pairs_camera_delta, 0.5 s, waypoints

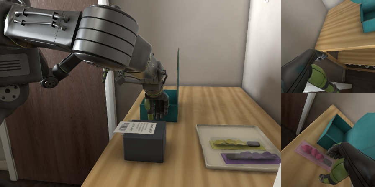R 45 97 788, 5 96 27, 20 -27 94, 62, tips 15 8 124, 21 86 125, 4 85 125, -13 86 122, -27 88 109. L -147 -73 1188, 3 96 28, -90 15 -41, 96, tips 15 12 123, 21 -106 124, 4 -106 125, -13 -107 122, -28 -104 102. Base. Camera 347, -3 -96 -28

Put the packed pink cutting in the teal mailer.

R: position x=+0 y=-2 z=+4 rotation rx=+0.0 ry=-0.5 rz=-0.1 grip=+7 thumb thumb_x=+0 thumb_y=-5 thumb_z=+0 index index_x=+0 index_y=+5 index_z=+0 middle middle_x=+0 middle_y=+6 middle_z=+0 ring ring_x=+0 ring_y=+5 ring_z=+0 little little_x=+0 little_y=+3 little_z=+0 | L: position x=+0 y=+0 z=+0 rotation rx=+0.0 ry=+0.0 rz=-0.1
